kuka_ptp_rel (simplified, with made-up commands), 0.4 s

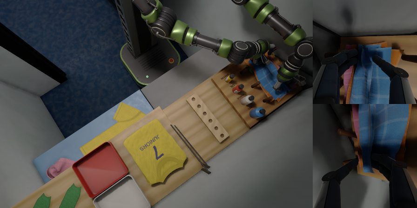R joints -32 34 62 64 -48 97, 653 265 408, 31 52 -79, -1 -83 -55, 30, tips 0 -24 145, 12 23 147, -12 23 147. L joints 6 48 48 32 -80 68, 823 256 396, 44 17 -88, -5 -98 -21, 34, tips 0 26 145, 12 -25 147, -12 -25 147. Torso joints 815. Base. Camera 700 -405 1376, -16 10 -98, 57 82 0

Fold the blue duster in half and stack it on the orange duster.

R: PTP_REL {A1 -0.09, A2 -0.09, A3 2.44, A4 -1.88, A5 -0.97, A6 2.83}
R: GRIP(30.9)
L: PTP_REL {A1 0.13, A2 -0.27, A3 2.75, A4 -0.17, A5 -2.16, A6 1.22}
L: GRIP(34.2)
